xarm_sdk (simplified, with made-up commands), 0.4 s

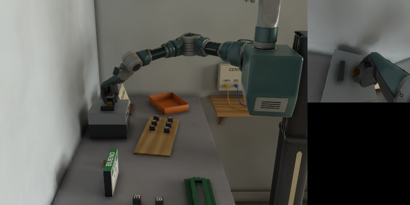R 668 -182 145, 3 8 -100, 96 -30 0, 11, tips 16 29 124, 15 66 125, 7 44 66, -10 41 59, -21 40 54. Base. Camera 273 1168 690, 13 -92 -37, -99 -14 -1
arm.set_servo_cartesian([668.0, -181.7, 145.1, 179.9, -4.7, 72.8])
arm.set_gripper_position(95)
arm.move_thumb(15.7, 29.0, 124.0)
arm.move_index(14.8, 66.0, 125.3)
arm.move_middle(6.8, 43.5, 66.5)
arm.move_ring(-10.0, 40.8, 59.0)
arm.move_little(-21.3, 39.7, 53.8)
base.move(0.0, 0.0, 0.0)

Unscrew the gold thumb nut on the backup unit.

arm.set_servo_cartesian([670.1, -179.8, 145.2, 179.6, 5.6, 117.2])
arm.set_gripper_position(0)
arm.move_thumb(15.8, 37.5, 121.1)
arm.move_index(16.9, 55.9, 122.2)
arm.move_middle(6.8, 44.5, 63.6)
arm.move_ring(-10.0, 41.3, 56.9)
arm.move_little(-21.3, 40.7, 51.8)
